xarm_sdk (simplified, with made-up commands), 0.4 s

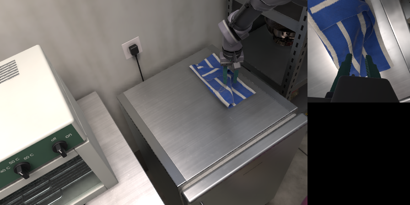R 503 -624 55, 0 0 -100, -96 29 0, 27. Camera 821 65 843, 0 -66 -76, -96 20 -18
arm.set_servo_cartesian([503.1, -623.6, 54.6, -179.9, -0.1, -106.9])
arm.set_gripper_position(289)

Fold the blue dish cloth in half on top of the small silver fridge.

arm.set_servo_cartesian([498.2, -628.7, 40.4, -180.0, 0.0, -107.0])
